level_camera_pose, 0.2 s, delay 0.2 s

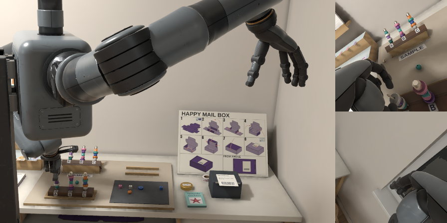R 251 176 893, 0 100 0, 92 0 40, 96, tips 17 -13 122, 29 106 123, 6 107 125, -18 107 121. L -400 697 1383, 1 100 0, 29 -1 -96, 15, tips 17 -24 107, 26 -68 109, 6 -43 73, -13 -40 64. Base. Camera 782, 1 28 96, 100 -5 0
R563544473500600500592500540096t500500500i500500500m500500500r500500500 L400674596501600500529499404015t500500500i500500500m500500500r500500500 B500500500

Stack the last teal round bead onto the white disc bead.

L405661604501600500536499407015t500499500m500500502r500500502
